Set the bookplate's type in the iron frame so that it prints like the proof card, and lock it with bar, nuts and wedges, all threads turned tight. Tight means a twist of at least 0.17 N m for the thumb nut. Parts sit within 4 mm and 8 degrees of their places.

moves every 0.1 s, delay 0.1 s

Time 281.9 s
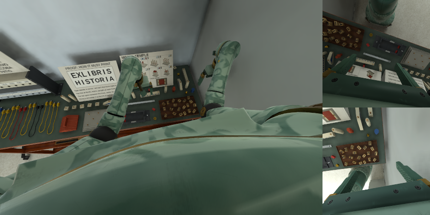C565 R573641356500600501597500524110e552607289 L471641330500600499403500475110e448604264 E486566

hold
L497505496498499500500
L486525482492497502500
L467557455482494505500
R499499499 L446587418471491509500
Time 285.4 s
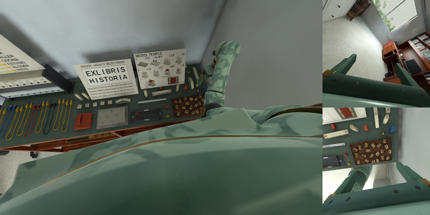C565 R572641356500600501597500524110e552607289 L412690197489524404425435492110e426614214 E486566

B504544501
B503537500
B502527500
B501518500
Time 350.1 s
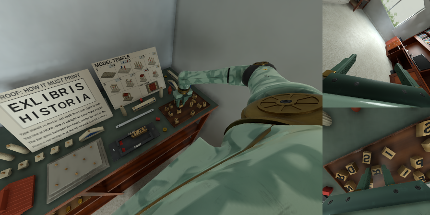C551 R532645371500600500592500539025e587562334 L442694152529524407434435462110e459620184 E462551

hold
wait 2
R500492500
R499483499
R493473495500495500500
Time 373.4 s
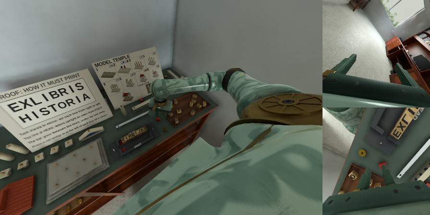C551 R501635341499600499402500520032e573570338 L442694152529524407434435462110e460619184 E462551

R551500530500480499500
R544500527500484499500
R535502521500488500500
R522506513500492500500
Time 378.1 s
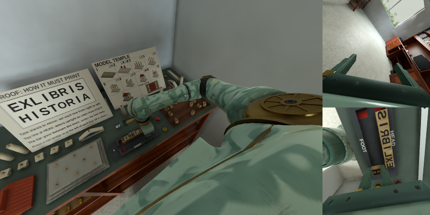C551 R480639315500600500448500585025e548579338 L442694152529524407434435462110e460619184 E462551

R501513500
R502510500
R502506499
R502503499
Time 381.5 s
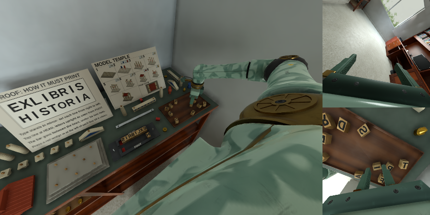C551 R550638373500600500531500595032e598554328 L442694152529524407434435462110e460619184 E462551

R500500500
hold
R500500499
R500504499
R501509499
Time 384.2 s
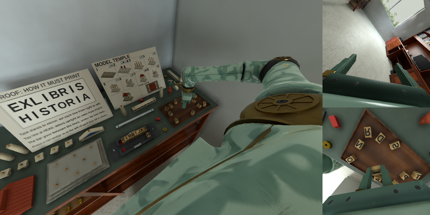C551 R531632357500600500510500600025e595555330 L442694152529524407434435462110e460619184 E462551

R448499458500480500500
R447499457500480501500
R447500457499481501500
R448500458499481500500
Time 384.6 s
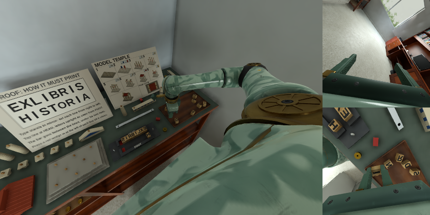C551 R509632340500600500481500598025e582564336 L442694152529524407434435462110e460619184 E462551

R448499458500482500500
R449499458500483501500
R452500461500485501500
R459502466500488500500
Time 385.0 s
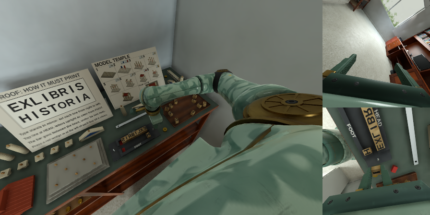C551 R488632322500600500457500590025e560573340 L442694152529524407434435462110e460619184 E462551

R468505473500491500500
R481510484
R492513493500498501500
R499509499
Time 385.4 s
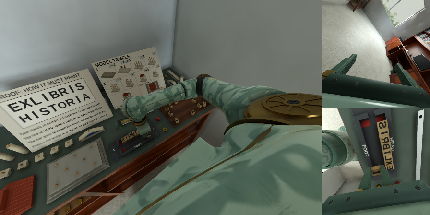C551 R476636313501600500448500585025e544578339 L442694152529524407434435462110e460619184 E462551

hold
hold
hold
R500506499
R500512498
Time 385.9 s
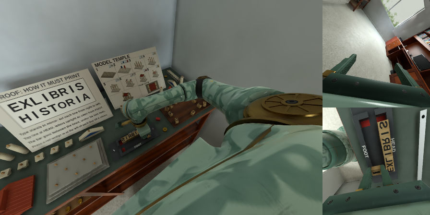C551 R476637313500600500448500585025e544579338 L442694152529524407434435462110e460619184 E462551

R500515499
R501513500
R502510500
R503506499
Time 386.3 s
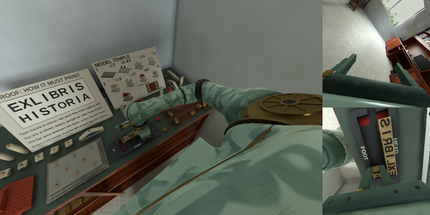C551 R476643313500600500448500585025e544582337 L442694152529524407434435462110e460619184 E462551

R503503499
R502501499
hold
hold
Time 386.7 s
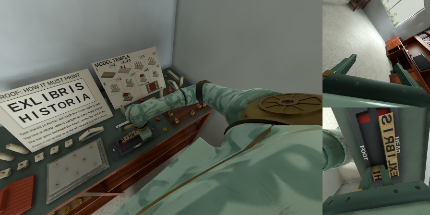C551 R477644312500600501448499585025e545583336 L442694152529524407434435462110e460619184 E462551

R502500499499500499510
R501500499499500499507
hold
hold
hold
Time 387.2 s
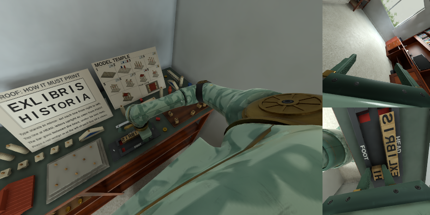C551 R477645312500600500448501585032e545583336 L442694152529524407434435462110e460619184 E462551

hold
R501492500
R502484501
R506478509500502500500
R513478519500504500500
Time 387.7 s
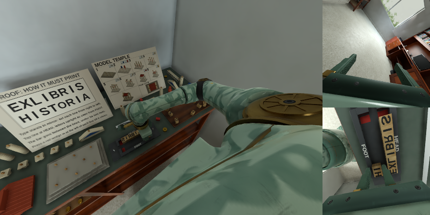C551 R478640313500600500448500585032e545581337 L442694152529524407434435462110e460619184 E462551

R524485533500507500500
R533494544500509500500
R538500550500511500500
R539500553500513500500
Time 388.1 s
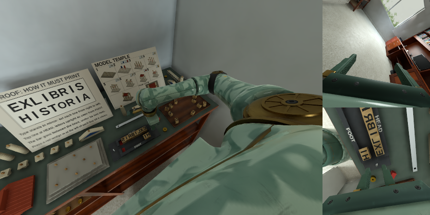C551 R488635327500600500457500590032e556574340 L442694152529524407434435462110e460619184 E462551

R538500553500513500500
R539500553500513499500
R539500552500513499500
R538500553501513500500
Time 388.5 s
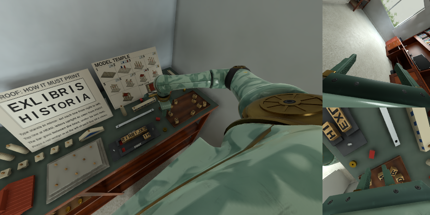C551 R504635350500600499475501597032e573568339 L442694152529524407434435462110e460619184 E462551

R537500551501512500500
R536500548500511500500
R531500542500509500500
R525501534501506500500
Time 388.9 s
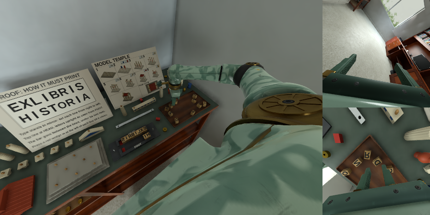C551 R519635371500600499492501600032e580564337 L442694152529524407434435462110e460619184 E462551

R516505521501503499500
R508509510501502499500
R502507503
hold
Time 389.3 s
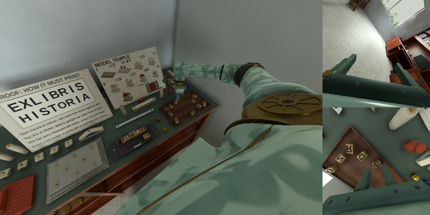C551 R525638379500600500497500600032e581564337 L442694152529524407434435462110e460619184 E462551

hold
hold
R499505499
R499510500
R500513500
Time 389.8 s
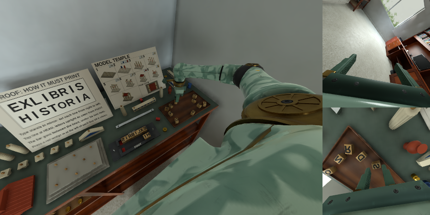C551 R525639379500600500497500600032e580565337 L442694152529524407434435462110e460619184 E462551

R500512500
R500510499
R500508499
hold
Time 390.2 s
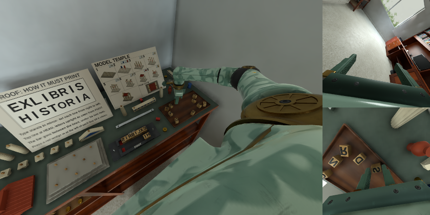C551 R525644379500600500497500600032e579567337 L442694152529524407434435462110e460619184 E462551

R500501500
hold
R500499500500500500484
hold
hold
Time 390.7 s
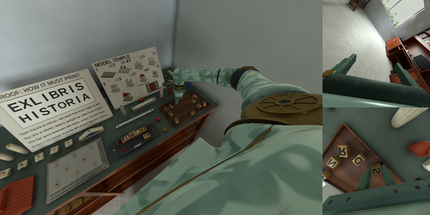C551 R525645379500600500497500600025e579567336 L442694152529524407434435462110e460619184 E462551

R500500500
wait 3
R500492500
R499483499500498500500
R496474495500489500500
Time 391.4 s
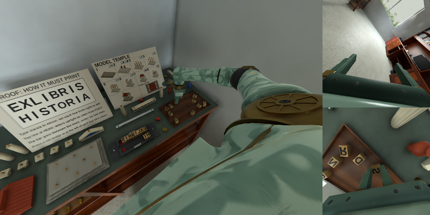C551 R525643379500600500496500600025e579567336 L442694152529524407434435462110e460619183 E462551

R491471488499478501500
R484477479499468501500
R478486471499461500500
R475494468500456500500
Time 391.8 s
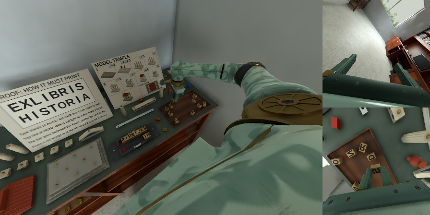C551 R520633372500600500462500593025e581563337 L442694152529524407434435462110e460619184 E462551

R475498469500455500500
R477500470499456501500
R478499472499455501500
R479499473499456501500
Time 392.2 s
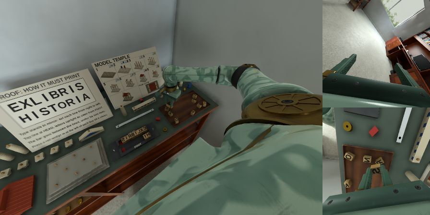C551 R510632360500600500414500551025e578566337 L442694152529524407434435462110e460619184 E462551

R480500473500455500500
R480500473500455500500
R480500474499456500500
R480500474499456500500
